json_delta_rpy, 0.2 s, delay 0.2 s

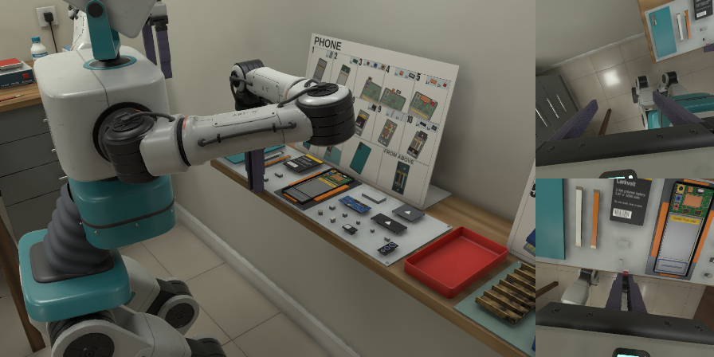R 329 -81 9, 0 0 -100, 17 -99 0, 10. L 235 281 218, 0 0 -100, 0 -100 0, 128. Base. Camera -87 -1009 569, 38 79 -47, 89 -45 -4

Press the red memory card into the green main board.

{"right": {"position": {"x": 0.0, "y": 0.0, "z": 10.0}, "grip": 0.06}}
